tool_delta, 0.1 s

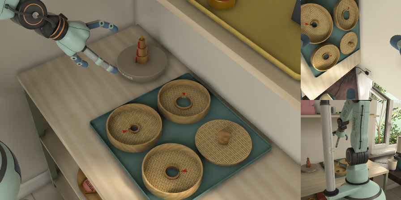R -130 746 877, 63 73 26, 78 -61 -16, 136, tips 0 -78 147, 65 38 147, -65 38 147. Base. Camera 1122, 0 73 68, 100 0 0

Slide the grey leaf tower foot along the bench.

R508467546522491467484t500504500i490494500m510494500 B500500500
